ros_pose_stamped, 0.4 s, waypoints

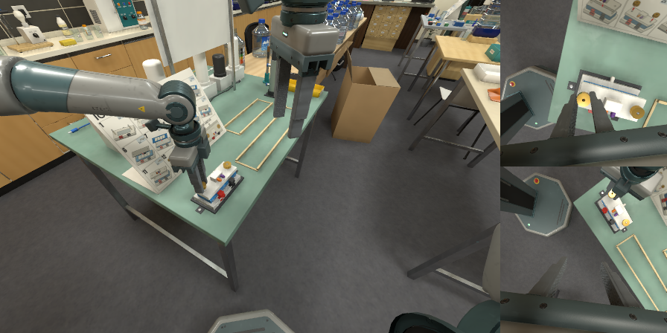R 466 -131 1119, 0 0 -100, 99 15 0, 68. L 512 86 890, -1 0 -100, 97 -25 0, 25. Base. Camera 134 -11 1333, 70 -9 -71, -13 -99 0
right_pose: {position: {x: 0.4664, y: -0.1306, z: 1.1185}, orientation: {x: -0.653, y: -0.757, z: 0.001, w: 0.000}}
right_gripper: {position: 0.0683}
left_pose: {position: {x: 0.5118, y: 0.0863, z: 0.8903}, orientation: {x: -0.789, y: -0.614, z: 0.003, w: 0.001}}
left_gripper: {position: 0.0253}
base: {forward: 0.0000, left: 0.0000, turn_left: 0.000}

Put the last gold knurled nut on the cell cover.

right_pose: {position: {x: 0.4671, y: -0.1302, z: 1.1183}, orientation: {x: -0.653, y: -0.757, z: 0.001, w: 0.000}}
left_pose: {position: {x: 0.5157, y: 0.0837, z: 0.8875}, orientation: {x: -0.789, y: -0.614, z: 0.000, w: 0.002}}
left_gripper: {position: 0.0162}
base: {forward: 0.0002, left: 0.0001, turn_left: 0.000}
